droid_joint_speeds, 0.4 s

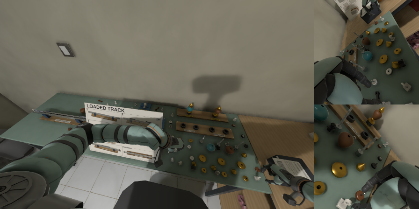R joints 21 103 -72 121 -4 -23 112, 311 -445 64, 0 0 -100, 100 6 0, 14, tips 13 21 105, 13 58 105, 5 36 62. L joints 48 34 -64 127 61 -83 51, 319 -23 136, 5 0 -100, -42 91 -2, 14, tips 13 -21 105, 13 -58 105, 5 -37 63. Torso joints 295. Base. Head 11 41. Camera 113 15 646, 69 15 -71, 20 -98 -2

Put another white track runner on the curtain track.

[0.00, 0.00, 0.00, 0.00, 0.00, 0.00, 0.00, 0.83, 0.000, 0.000, 0.000, 0.000, 0.000, 0.000, 0.000, 0.000, 0.000, -0.14, 0.01, -0.23, -0.39, -0.07, 0.67, -0.98, 0.83, 0.000, 0.000, 0.000, 0.000, 0.000, 0.000, 0.000, 0.000, 0.000, 0.000, 0.000, 0.000, 0.000, 0.00, 0.00]
